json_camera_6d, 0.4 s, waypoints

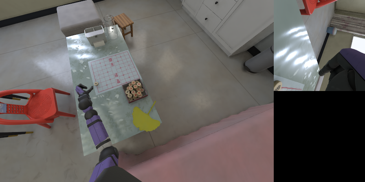R -410 -34 755, 13 -59 80, -99 -10 8, 36, tips 15 9 122, 15 85 123, 7 36 87, -9 32 78, -19 32 70. Base. Camera 815, 0 -36 -93
{"arm": {"position": [-0.410, -0.034, 0.755], "rotation": [-0.034, 0.801, 0.597, -0.991, -0.104, 0.083], "gripper": 0.036, "thumb": [0.015, 0.009, 0.122], "index": [0.015, 0.085, 0.123], "middle": [0.007, 0.036, 0.087], "ring": [-0.009, 0.032, 0.078], "little": [-0.019, 0.032, 0.070]}, "base": [0.000, 0.000, 0.000]}

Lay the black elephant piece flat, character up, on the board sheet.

{"done": true}
